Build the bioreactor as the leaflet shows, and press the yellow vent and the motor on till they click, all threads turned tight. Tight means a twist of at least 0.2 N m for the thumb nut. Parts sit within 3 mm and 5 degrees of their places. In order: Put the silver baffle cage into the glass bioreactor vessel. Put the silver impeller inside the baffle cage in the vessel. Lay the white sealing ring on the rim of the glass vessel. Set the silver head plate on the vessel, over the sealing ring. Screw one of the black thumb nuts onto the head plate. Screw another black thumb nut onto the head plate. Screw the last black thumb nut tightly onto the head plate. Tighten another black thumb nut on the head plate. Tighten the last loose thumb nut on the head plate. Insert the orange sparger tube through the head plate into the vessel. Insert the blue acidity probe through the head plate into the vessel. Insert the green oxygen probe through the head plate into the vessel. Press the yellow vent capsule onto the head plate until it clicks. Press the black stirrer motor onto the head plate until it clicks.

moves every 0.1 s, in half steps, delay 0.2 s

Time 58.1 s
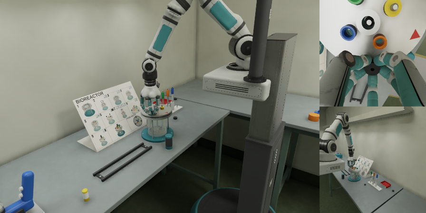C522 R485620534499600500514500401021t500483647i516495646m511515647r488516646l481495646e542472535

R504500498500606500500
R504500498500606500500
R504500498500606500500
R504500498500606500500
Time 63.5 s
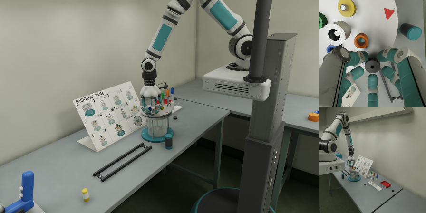C522 R485619534500600500472500404034t500475646i524492646m515520646r486520646l477493646e542472535

R504498500500394500500
R502498500500394500500
R502498500500396500500
R502498500500396500500
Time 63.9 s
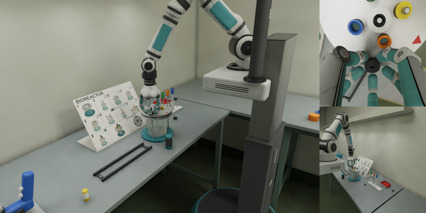C522 R485619534500600500549500413034t500475646i524492646m515520646r486520646l477493646e542472535

R504498500500406500500
R504498502500446502500
hold
R502498500500498500500
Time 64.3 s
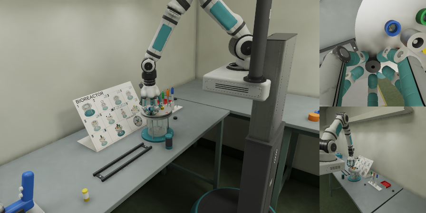C522 R485619534500600501595500470034t500475646i524492646m515520646r486520646l477493646e542472535

hold
hold
R504498500t500502500i499501500m499499500r501499500l501500500
R506500501t500505500i496501500m497497500r502497500l504501500
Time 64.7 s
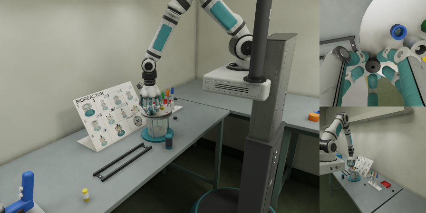C522 R485619534500600501597500478034t500475646i524492646m515520646r486520646l477493646e542472535

R504500500498500500500
R502500500498508500500t500505500i496501500m497497500r502497500l504501500
R502500502500544500500t500499500i496501500m498497500r502497500l504501500
R504500500500584500500i496502500m498496500r502497500l504501500
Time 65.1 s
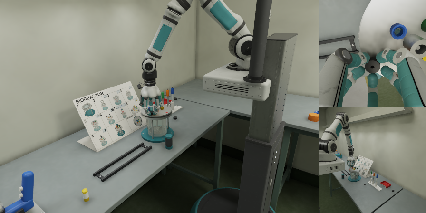C522 R485619534500600500597500478028t500478647i521493646m513518646r487518646l479493646e542472535

R504500500500602500500i496502500m500501500r503496500l499500500
R504498500500606500500t500504499i497502498m498497498r502498498l504501498
R504498500500606500500t500509497i491504495m494492495r505493495l510503495
R502498500500606500500t500513494i485506491m491487492r508487491l517505491
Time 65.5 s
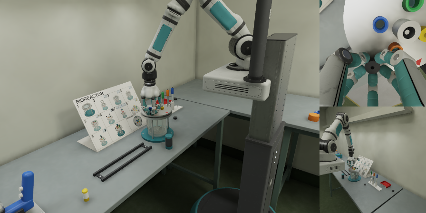C522 R485620534500600500567500425025t500478647i519493647m512516647r489516647l480494647e542472535

R502498500500606500500t500512494i484506491m491488492r508486491l517504491
R504498500502606500500i485505491
R504498500502604500500m491488492l516504491
R504498500500606500500
